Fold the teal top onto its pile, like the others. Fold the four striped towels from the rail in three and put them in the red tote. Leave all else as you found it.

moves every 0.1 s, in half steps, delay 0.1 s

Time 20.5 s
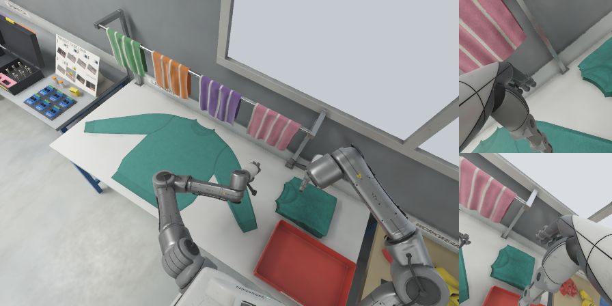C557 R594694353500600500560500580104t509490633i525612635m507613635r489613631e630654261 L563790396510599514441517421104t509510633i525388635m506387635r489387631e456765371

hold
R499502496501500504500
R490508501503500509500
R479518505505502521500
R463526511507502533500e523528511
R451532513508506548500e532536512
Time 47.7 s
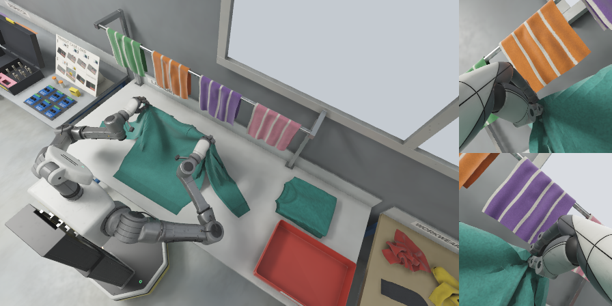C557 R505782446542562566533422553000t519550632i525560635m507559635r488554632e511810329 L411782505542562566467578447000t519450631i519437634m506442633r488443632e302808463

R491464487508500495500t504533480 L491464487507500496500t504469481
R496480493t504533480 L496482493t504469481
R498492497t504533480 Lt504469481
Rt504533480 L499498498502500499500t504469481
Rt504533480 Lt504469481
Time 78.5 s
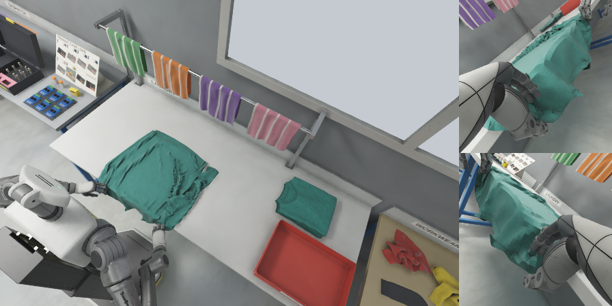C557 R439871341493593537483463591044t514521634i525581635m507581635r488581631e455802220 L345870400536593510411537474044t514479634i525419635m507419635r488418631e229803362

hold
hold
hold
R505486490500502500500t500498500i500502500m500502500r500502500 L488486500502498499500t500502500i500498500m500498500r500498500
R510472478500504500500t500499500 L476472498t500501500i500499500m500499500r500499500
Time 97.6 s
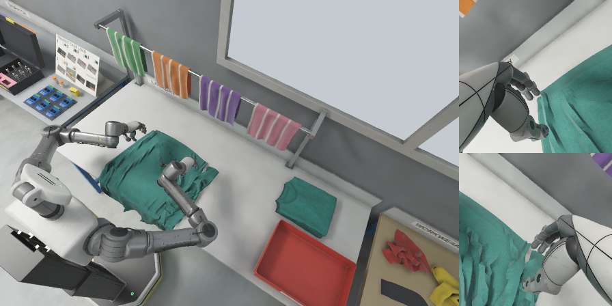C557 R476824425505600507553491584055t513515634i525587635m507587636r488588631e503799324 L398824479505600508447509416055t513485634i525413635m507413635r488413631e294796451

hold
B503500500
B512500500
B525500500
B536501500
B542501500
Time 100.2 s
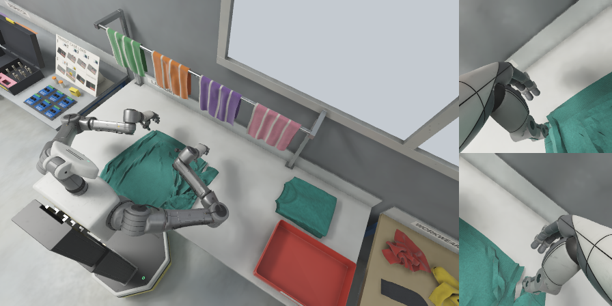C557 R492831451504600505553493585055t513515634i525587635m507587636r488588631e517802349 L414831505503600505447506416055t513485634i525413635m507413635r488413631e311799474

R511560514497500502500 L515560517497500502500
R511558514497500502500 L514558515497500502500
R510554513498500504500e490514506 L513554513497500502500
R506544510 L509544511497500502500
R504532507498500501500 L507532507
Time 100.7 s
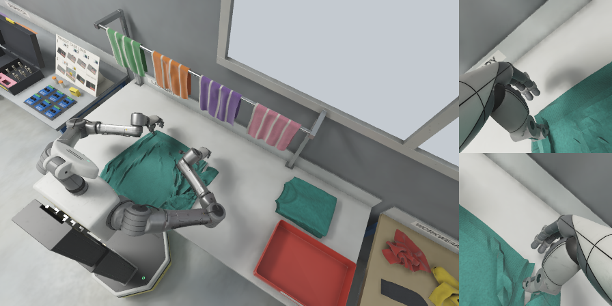C557 R495847455500600501553499585055t513515634i525587635m507587636r488588631e513807350 L418847510501600501447501415055t513485634i525413635m507413635r488413631e316806472

R502518503 L502516503500498500500
Le505496504
L499498498
hold
R499500498 L499500498
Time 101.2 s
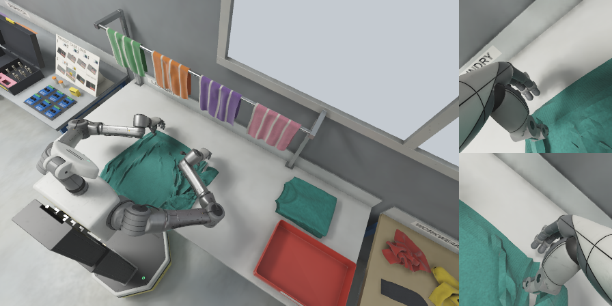C557 R495852456500600500553500585055t513515634i525587635m507587636r488588631e512809350 L419852511500600500447500415055t513485634i525413635m507413635r488413631e318806472

R500518496 L499518498
R500534493 L500534496
R500526493 L500528496
hold
hold
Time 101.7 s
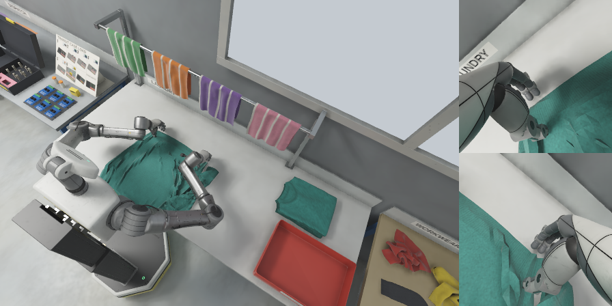C557 R495857455500600500553500585055t513515634i525587635m507587636r488588631e511811349 L419857511500600500447500415055t513485634i525413635m507413635r488413631e318809471

R499498498
R499500498
R499502498 L499500498
R499504498 L499504498
R499504498 L499506498
R499504498
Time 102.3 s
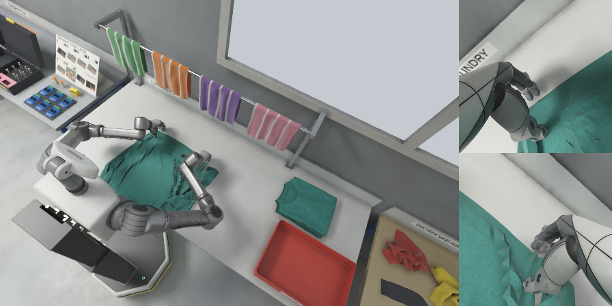C557 R496858455500600500553500585055t513515634i525587635m507587636r488588631e511811349 L419858511500600500447500415055t513485634i525413635m507413635r488413631e318809470

R499504498 L499502498
R499504498 L499504498
R499504498 L498506497
R499504498 L498508497
R499504498 L499508498
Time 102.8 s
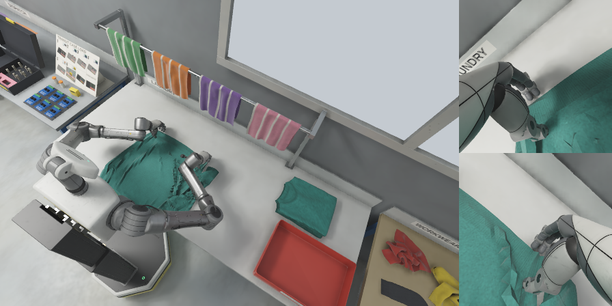C557 R496859455500600500553500585055t513515634i525587635m507587636r488588631e510812349 L419859511500600500447500415055t513485634i525413635m507413635r488413631e318810470

R499504498 L499508498t500501500
R499506498 L499508498
R498506501t500502500i500498500m500498500r500498500 Lt500498500i500502500m500502500r500502500
R498506501t500507500i500497500r500495500 Lt500495500r500505500
R499506498t501519497i499490499m500495499r500494500 Lt501485498i499508499m500504499r500506500
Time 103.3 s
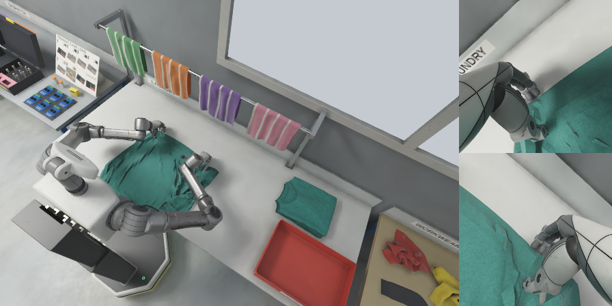C557 R495861455500600500553500585055t513515634i525586635m507587636r488587631e510813349 L419860511500600500447500415055t513485634i525414635m507414635r488413631e318810470

Rt503530494i499485498m500492498r500495500 L499506498t500499500i500501500m500501500r500501500
Rt502524495m500492498r500495500 Lt500490499i500505500m500504500r500502500
Rt500510498i500494499m500494499r500493500 Lt501485497i500508499m500506499r500505500
Rt498498501i500499500m500496500r500492500 Lt500489498i500506499m500505499
R499502498t498493503i500500501m500497501r500493500 Lt500494500i500503500m500503500r500505500
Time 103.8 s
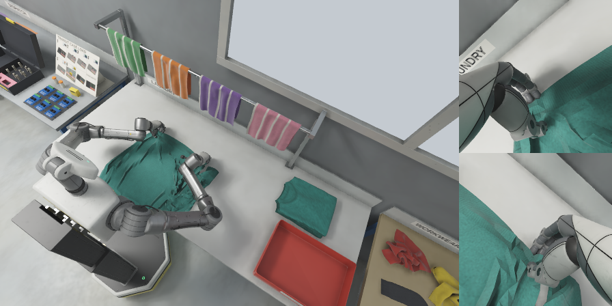C557 R495862455500600500553500585017t517541630i524571634m507577633r488578631e510813349 L419860511500600500447500415040t514476633i525422635m507419635r488419631e318810470

R499504498t498493502i500501501 Lt499500501m500502501r500504500
Rt498493502r500497500 Lt499502501r500504500
Rt498494502r500498500 L499506498t499502501
Rt498492502i501503501m500501501r500501500 Lt499504501i500498500m500499500r500499500
R500504496t498487502i501507501m500505501r500508500 Lt499507501i500496500m500497500r500494500
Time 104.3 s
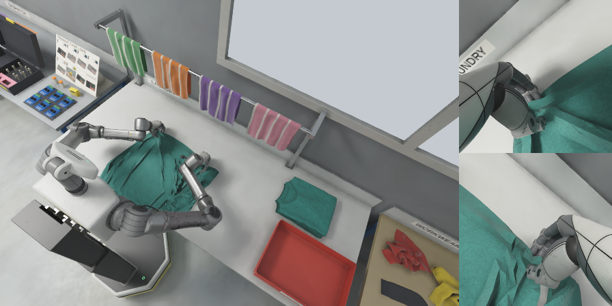C557 R495861455500600500553500585020t517537632i524571634m507574634r488570631e510813349 L419860511500600500447500415031t515471633i525424635m507423635r488427631e318811470

Rt497484502i501509501m500507501r500511500 Lt498509501i500495501m500496500r500492500
Rt497485502i500509501m500507501r500509500 Lt498509501m500496500
Rt498487501i500506500m500506500 Lt498509501i500498500r500497500
Rt498488501i500504500 Lt498509501
Rt498490501i500501500 Lt498509501
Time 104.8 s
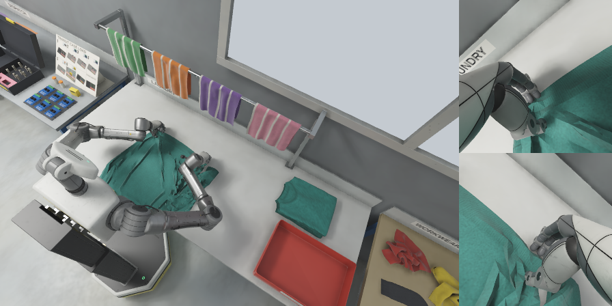C557 R495861455500600500553500585041t514524633i525582636m507581635r488581631e510813349 L419860511500600500447500415041t514476633i525419636m507418635r488419631e318811470

R498504497t499497501i500498500m500499500r500498500 L499508498t499503501i500502500m500502500r500502500
Rt500505500i500497500r500496500 Lt500496500r500504500
Rt502522496i499489498m500494499 L498508497t501482497i499509499m500505499r500505500
Rt500502500i500498500m500498500r500499500 Lt503470492i499515497m499508498
Rt500506500i500496500m500497500r500499500 Lt503471492i499515497m499508498r500503500
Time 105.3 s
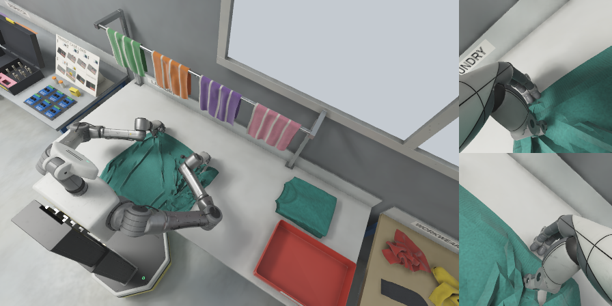C557 R495861455500600499553501585039t514525633i525579635m507581635r488578631e510813349 L419860511500600500447500415038t514475633i524422635m507421635r488422631e318811470

Rt500513497i499490498m500494499r500496500 Lt500488497i500507499r500505500
R501504497t501516496i499488498m500493499r500495500 Lt498502502i500500501m500503500r500507500
Rt500510498i499493499r500494500 L499502498t497508504i500498501m500502501r500506500
Rt499499501i500499501m500497501r500494500 L499504498t497508503r500505500
R499504498t498494502i501501501r500495500 Lt498508503i501498501
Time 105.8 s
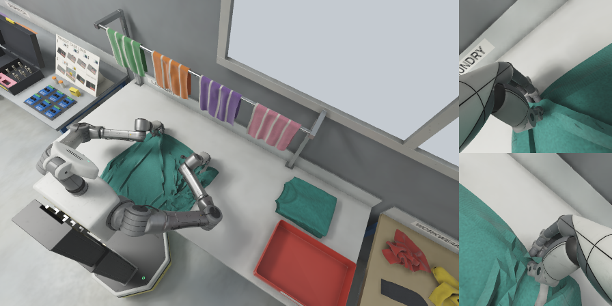C557 R496862455500600500553500585011t518543630i524566633m507573634r488573631e510813349 L419861511500600500447500415007t518455630i524434634m506429634r488430631e318811469

R499504498t498494502i501502501r500496500 L499506498t498508503i501498501r500503500
Rt498495502r500497500 Lt498508503i501497501m501500501
Rt499495502 Lt498508503
Rt498493502i500503501m500501501r500501500 Lt498510503i500497501m500498501r500498500
Rt498489502i500506501m500503501r500507500 Lt497513503i500495501m500496501r500493500
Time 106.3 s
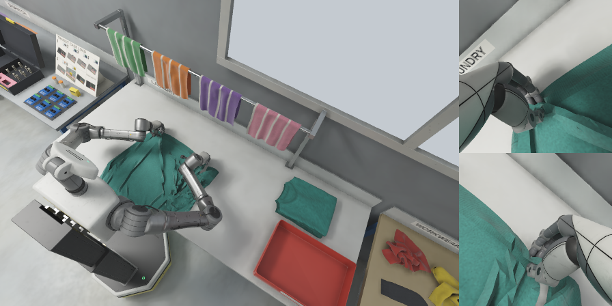C557 R496861455500600500553500585014t517539632i525568635m507571635r488567631e510813349 L419861511500600501447501415012t517459632i525431635m507430635r488434632e318811469

Rt498487502i500508501m500505501r500510500 Lt497516502i500493500m500494500r500490500
Rt498487502i500508500m500505500 Lt497516502i500494500
Rt498488502i500506500m500505500 Lt497515502i500496500
R500506496t498488502 Lt497514502
Rt498488501i501500500m500501500 L496508498t498514502
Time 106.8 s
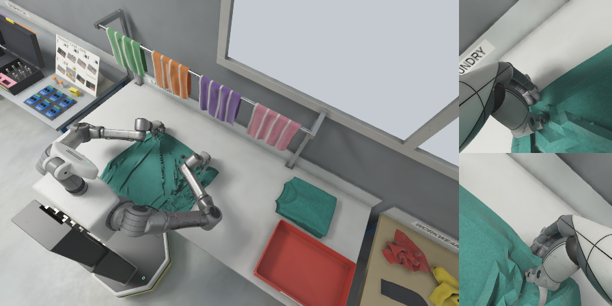C557 R495861456500600500553500585031t515530633i525577635m507577635r488577632e510813349 L419861511500600500447500415029t515469633i525424635m507424635r488424632e318811469

R500506496t499495501i500499500m500498500r500498500 Lt499507502i500501500m500501500r500502500
R498504497t500498500m500499500r500497500 Lt500498500i500502500r500503500
Rt501514498i499494499m500497499r500496500 L498508497t501481496i499510498m500505499r500504500
R499504498t503529491i499485496m500493497 Lt503466488i498518495m500510497r500503500
Rt505541483i498478493m500488496 Lt504465486i498519494m500511496r500503500
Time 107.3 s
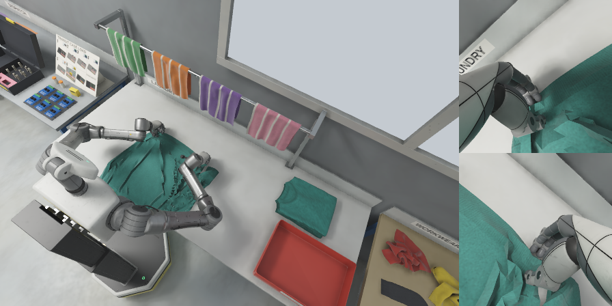C557 R495861455500600500553501585027t516531633i524574635m507575635r488573631e510813349 L419861511500600500447500415019t516464632i524430634m507427635r488427632e318811469

Rt503528488i499484495r500497500 L499502498t501483493i499511497m500508498r500504500
R499500498t499510497i499493499m500495500r500496500 Lt499496499i500505499m500503500r500505500
R499502498t498503500i500495500m500498501r500495500 L497504499t498502502i500502501m500500502r500505500
R499504498t498497502i500498500m500499501r500495500 Lt498505503i501501501r500504500
R501506497t498495503i500499501m500499501r500496500 Lt498506503i501499501r500504500
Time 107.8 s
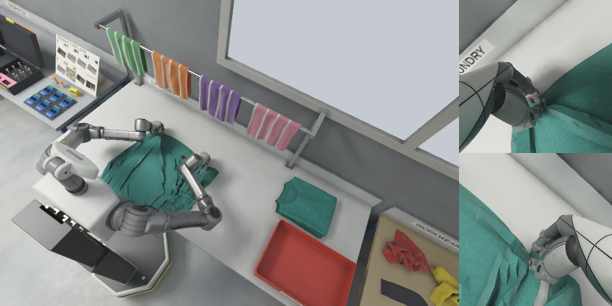C557 R495862455500600500553500585001t519549629i524565634m507567634r488568632e509813348 L419861511500600501447501415001t518452629i524437633m507434634r488433632e318811469

Rt498494503i500500501m500500501r500497500 L499506498t498506503m500500501
Rt498493503i500501501 L499508498t498507503i500497501r500502500
R499508498r500498500
Rt498492503i501503501m500501501r500501500 L499506498t498509502i500497501m500498500r500499500
Rt498489503i501505501m500504501r500505500 L499506498498500501500t498512503i501495501m500496501r500494500
Rt497486503i501507501m500505501r500508500 Lt497514503i501494501m500495501r500492500
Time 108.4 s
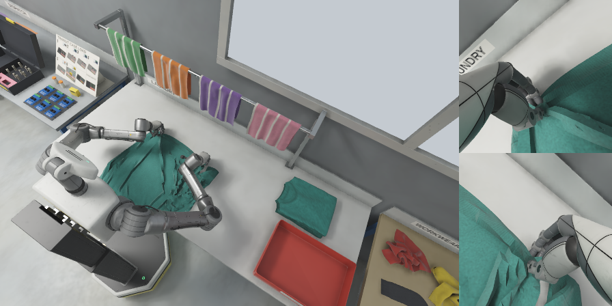C557 R495861455500600500553500585006t518544632i524565634m507567634r488565632e509814349 L419861511500600501447501415007t518457632i524435634m507433634r488436632e318811469

Rt497485502 Lt498513503i500494501m500496501
R500508496t497485502i500505501m500503501 Lt498514503i500496501m500497501
Rt497485502m500503500 Lt498514502m500498500
R500506496t498487502 L496506498t498514502i500498500m500498500
Rt499495502i500500501m500499500r500498500 Lt499506502i500501500m500502500r500502500
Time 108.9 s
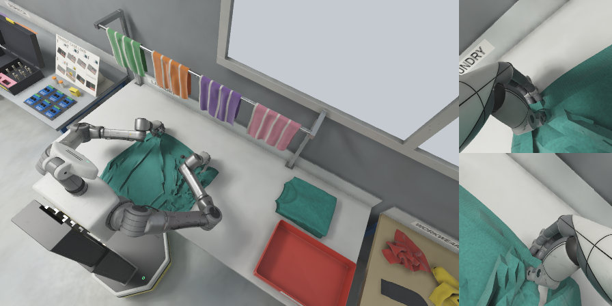C557 R495861455500600500553500585023t516532633i525572635m507572635r488572632e509813349 L419861511500600500447500415022t516467633i525428636m507428635r488429632e319811469

Rt500504500i500496499r500495500 Lt500497500i500504499m500502500r500504500
R500506496t502521494i499487496m500493498 L498506497t502482495i499512497m500506498r500505500
R501506497t504535485i498479492m499489496r500496500 Lt503469488i498518494m499509496r500504500
R500504500t504535483i498481492m499489495r500497500 L499504498t504466485i498518493m499510496
Rt502525487i498485494m500492497r500497500 Lt502474487i498515494m500509497r500503500
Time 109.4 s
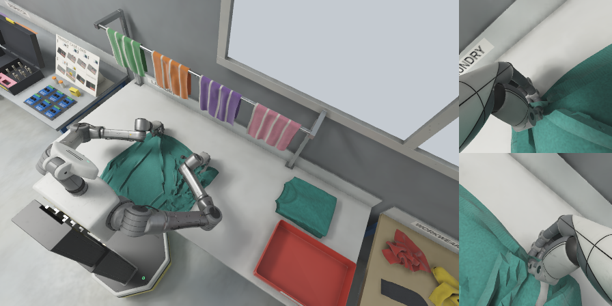C557 R496862455500600500553500585001t518546629i524562633m506564633r488567632e509813348 L419861511500600500447500415000t518454630i524439633m506435633r488434632e318811469

R498500497t502525487i497484494m500493498 L499502498t502476487m500507498
R499502498t502524488r500497500 Lt502479490i498515495r500503500
R500504500t501520491i498485495m500494499r500497500 L499504498t501484493i499512496m500504499r500503500
R502506499t500514494i499488496m500496499r500497500 L499506498t500491497i500509498m500502500r500503500
Rt500507498i500492498m500498500r500497500 Lt499496499i500506499r500503500
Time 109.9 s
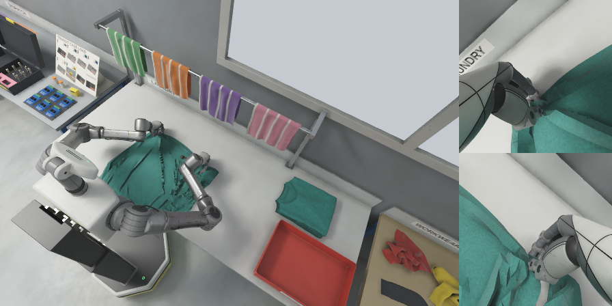C557 R495861455500600500553500585000t518547630i524563634m506562633r489562632e509814348 L419861510500600500447500415000t518452630i524437634m506437633r488438632e318811469

Rt499503500i500494499m500499500 L499508498t499499500i500504499m500501500
R499508498t499504499 Lt499500501i500503500
Rt500508497i499493498m500497499 Lt499502501i500501500m500500501r500500499
Rt500512496i499491497m500496499r500499500 L499506498t498509503i500496501m500499501r500498499
R499506498t502524489i498484494m500492497 Lt499507502i500498501m500498501r500499500
Rt503531483i497479491m500490496 Lt500492497i499506498m500502499r500501500
Rt504531483r500499500 Lt502477490i498515495m500507497
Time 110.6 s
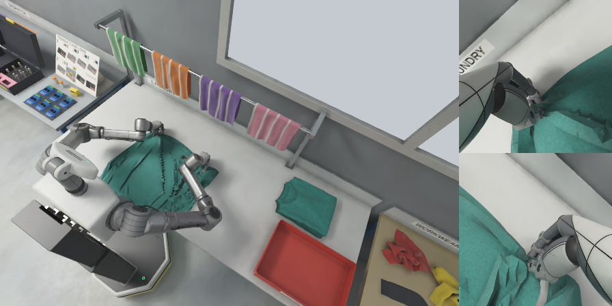C557 R496861455500600500553500585000t518546631i524562634m506562634r489559632e509814348 L419861511500600500447500415002t518456632i524438635m506437635r488439631e318811469

Rt504531483i499478490m499490496 Lt504467482i497520491m499510495
R501506497t504531482i502477490 L497506499t504467482i497520491m499509496
Rt504532482m500491496r500499500 Lt504467481i499521490r500501500
Rt504532482i500476489 Lt504468481
Rt504531483i492479491m500490496r500498500 Lt504468481i504522490m501507497r500501500
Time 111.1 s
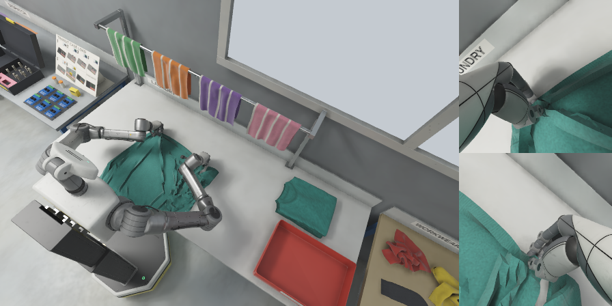C557 R496861455500600500553500585000t519549631i529559634m506559634r489558632e509814348 L419861510500600500447500415000t518452632i517439634m505442633r488441631e318811469

Rt504531482 Lt504468481
Rt504531482i495477489m499489495 Lt504468482r500501500
Rt504532482i495476489m499488495r500498500 Lt504468482i501523490
Rt504532482 Lt504468481r500501500
Rt504532481 Lt504468481m500509496r500501500
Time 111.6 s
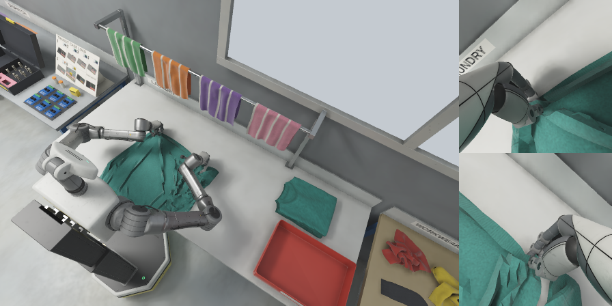C557 R495861455500600500553500585000t519549631i525561635m505559634r489556632e509814349 L419861511500600500447501415000t519451631i522439635m506440633r488442631e318811469

Rt504533481i496475488 Lt504468481m499511495r500502500
R502508496t504533481r500499500 Lt504468481i494521490
R504504500500500500500t504533481 L503502501t504468481
R507496503502500499500t504533481 L503496505502500499500t504468481i494522490
R510488508503500498500t504533481 L505488511503500498500t504468481
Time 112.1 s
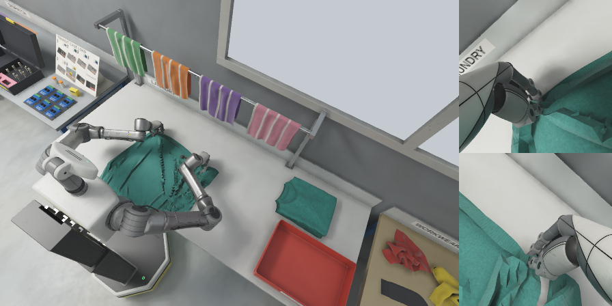C557 R495861455500600501553499585000t519549632i525561636m505559635r489554632e509814348 L419861511500600500447500415000t519450631i527441635m505441634r488444631e318811469

R510480513505500497500t504533480m500488494 L504478514506500499500t504468481
R511478514505500497500t504533480i495474487 L505476516508502498500t504467481i495523489r500501500
R511480514507500496500t504533480 L507482515507502496500t504467481
R511486519507500496500t504533480 L509488518507500496500t504467480
R514494522506502494500t504533480 L511494522507500496500t504467480m500510495
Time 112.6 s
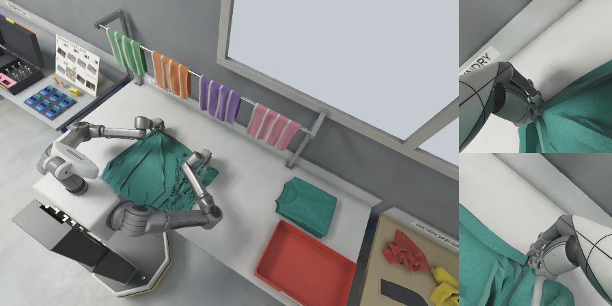C557 R498857459503600505553495585000t519549632i526561636m504558635r489554632e510812349 L421857515502600505447505416000t519450632i526440635m505442634r488445631e319810470

R516500526506502494500t504533480 L512498528507500496500t504467480
R516502530507500496500t504533480 L514498531507500496500t504467480
R519500535507500496500t504533480 L515498533507500496500t504467480
R523498538507500496500t504533480 L516500534507500496500t504467480
R523498542509500495500t504533480e492494529 L519500538509500495500t504467480
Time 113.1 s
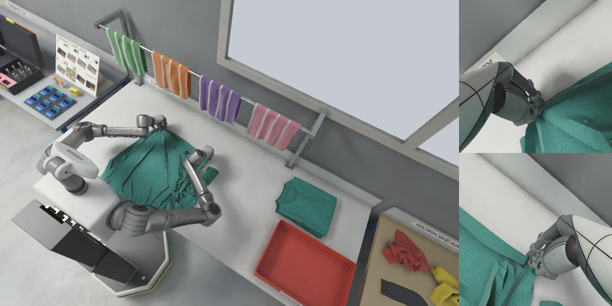C557 R503857467507599510553488584000t519549632i526561636m504558635r489554632e508813354 L425857523506599510447512416000t519449632i526440635m505442634r488445631e322810470

R524500544509500495500t504533480 L521500541509500495500t504468480
R524500544509500495500t504533480 L522500543509500495500t504468480
R525498545510500496500t504533480 L523498542509500495500t504468480e534496505
R526500547509500495500t504533480 L522500543509500495500t504467480e534494505
R528500549509500495500t504533480 L522500543509500495500t504467480
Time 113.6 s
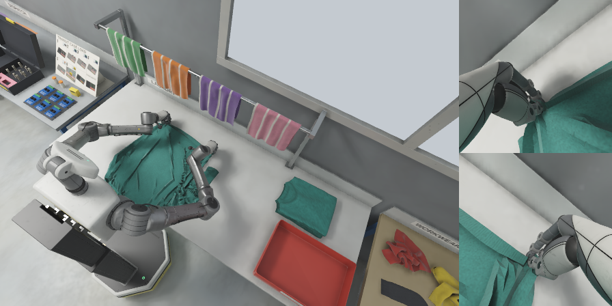C557 R510857480510598516552481583000t519549632i526561636m504558635r489554632e506812362 L431857534510598517447519417000t519449632i526440635m505442634r488445631e330810471

R526500550509500495500t504533480 L522500543509500495500t504467480
R526500547509500495500t504533480 L522500543509498495500t504467480m501510495r500501500
R525498545509500495500t504533480 L522498540507500496500t504467480
R523498542509500495500t504533480 L520498540507500496500t504466480
R522498540507500496500t504533480 L519498538507500496500t504466480
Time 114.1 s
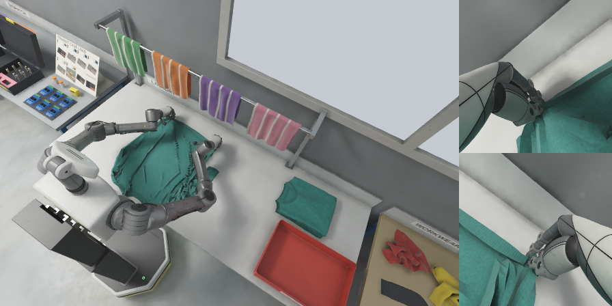C557 R518858493514597522551474582000t519549632i526561636m504558635r489554632e501811372 L437858547513597522448526418000t519450632i526440636m507442634r488446631e339809472

R520500537507500496500t504533480e478488541 L518498533507500496500t504466480i494524488
R518498533507502496500t504533480 L516500530507500496500t504466480i494525488
R518498529508502498500t504533480 L514498527507498496500t504466480m499511495
R515498524t504533480 L511498522t504466480
R511498519503500498500t504533480 L510498517503500498500t504466479
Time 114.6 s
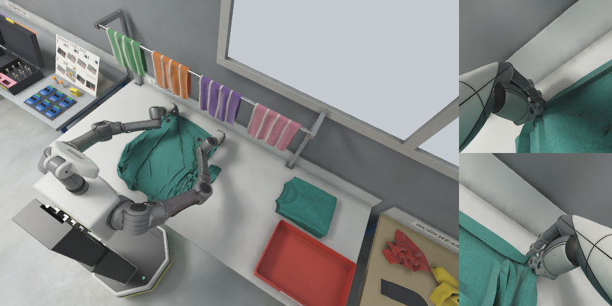C557 R524858503517595527551468580000t519549632i526561636m504558635r489554632e496809381 L442858556516595527449532420000t519450632i527440636m507442634r488446631e349808471

R507498512t504533480 L506498510503500498500t504466479
Rt504533480 L502496503t504466479
R499496498502500499500t504533480 Lt504466479
Rt504533480 Lt504466479
Rt504533480 L498498497t504466479
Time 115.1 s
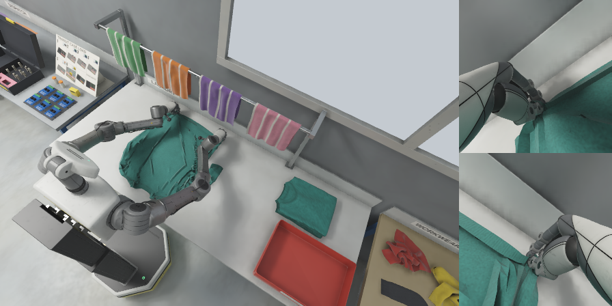C557 R525858507518594528550466580000t519549632i526561636m504558635r489554632e493808384 L444858559517594529450534420000t519450632i527440636m506442634r488446631e353807470

Rt504533480 Lt504466479
Rt504533480 Lt504466479
R500496500t503528485i495478490m501491495r500501500 L499498498t503472484i494521490m500509496r500499500
R501496502502500499500t501512495i497487495m502495498r500503500 L500498500502500499500t501487494i496513495m500505498r500497500
R501498502503500498500t498493502i498500499m502503500r500509500 L502498503503500498500t498507501i497500499m500498501r500492500
R501498502503500498500t498490503i497501500m501502501r500506500 L502498503503500498500t498510502i496497500m500499501r500496500
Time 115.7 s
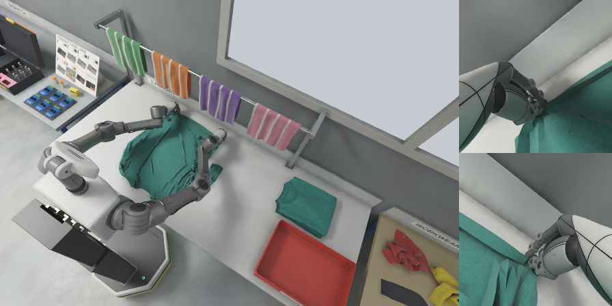C557 R526858507518594529550466580000t519549632i528560636m505559635r489555632e493808385 L444858560518594529450534420000t519450632i530442635m506441634r488445631e353808470

R502498503503500498500t498488502i498502499m501504500r500506500 L500498504503500498500t498512502i497498499m500496501r500495500
R503496505503500498500t499493501i499501500m500501500r500501500 L500496504502500496500i498499500m500498500r500498500
R502498503505500497500t499495500i500503500m500503500r500504500 L500498504502500496500t499505500i499497500m500496500r500495500
R500496504505498497500t500499500i500501500m500501500r500502500 L502498503505500497500t500501500i500499500m500499500r500498500
R503498505503500498500t500498500i500504500m500504500r500505500 L505496504505500497500t500502500i501496500m500496500r500495500
